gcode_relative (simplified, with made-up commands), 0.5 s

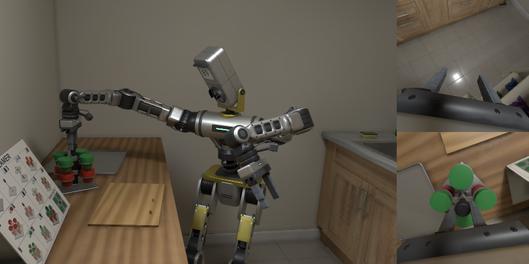R 440 -560 180, -1 0 -100, 93 36 0, 32. L 572 298 179, 11 58 -81, 98 -19 0, 72. Base. Camera 1516 439 607, -90 -36 -24, -38 92 4

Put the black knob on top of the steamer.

T1 G91 G1 X-0.7 Y-0.5 Z-3.3 A0.0 B0.0 C-17.3 S0.4
